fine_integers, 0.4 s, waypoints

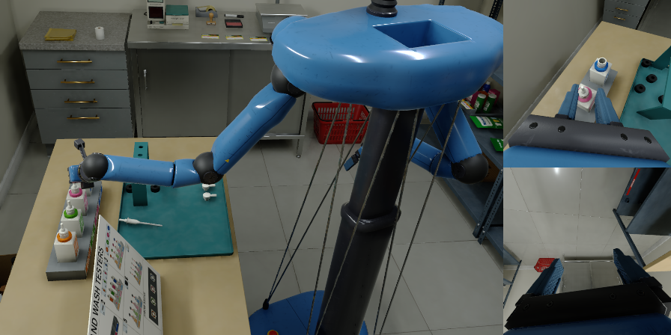R 211 -215 129, 52 0 -85, 0 100 0, 94. L 387 772 194, 74 17 -65, 7 -98 -18, 32. Base. Camera -945 868 1160, 72 -39 -58, -43 -90 7
21066,-21536,12859,10,25932,-41,9400,38735,77235,19414,-26917,197,-11982,3244,0,0,0

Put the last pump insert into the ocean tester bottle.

21078,-21564,12863,-31,26009,85,9400,36039,74619,16769,-26185,7104,-7954,3683,11,0,-6
